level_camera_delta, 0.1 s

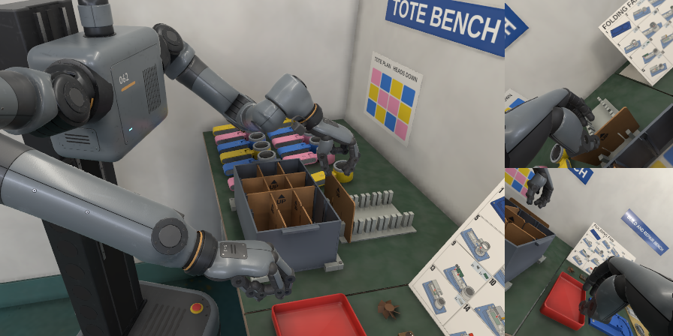R 22 491 444, 35 94 4, 93 -35 9, 18, tips 17 29 123, 25 64 124, 6 64 124, -13 41 66. L 198 454 776, 9 100 1, -99 9 -8, 26, tips 16 -25 124, 25 -68 125, 6 -68 124, -13 -40 67. Base. Camera 1403, 0 50 87, 100 1 0

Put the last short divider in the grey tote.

R500500500500500500499t500500500i500500500m500500500r500500499 L505502501501492500500t500500499i500500500m500500500r500500499 B500500500
